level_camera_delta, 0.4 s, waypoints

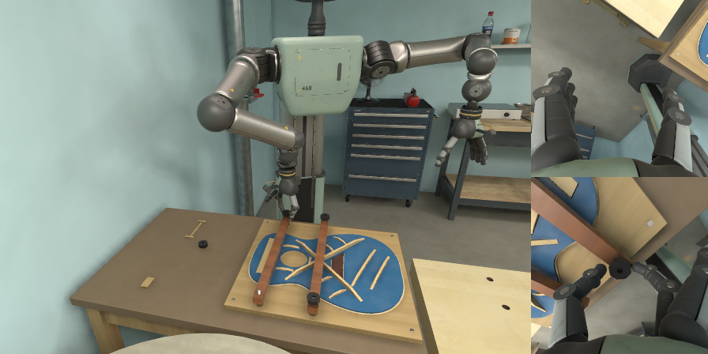R 63 595 1012, -1 100 -1, -53 0 85, 37, tips 0 -29 145, 23 102 129, 0 26 147, -23 103 129. L 644 394 982, 0 100 1, -98 1 -17, 126, tips 0 76 145, 23 -74 147, 0 -74 147, -23 -74 147. Base. Camera 670, -1 41 91, 100 3 0

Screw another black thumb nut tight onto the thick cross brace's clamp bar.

R500500500500512499477t500506500i500500500m500495499r500499501 L500500500499500500500 B500500500
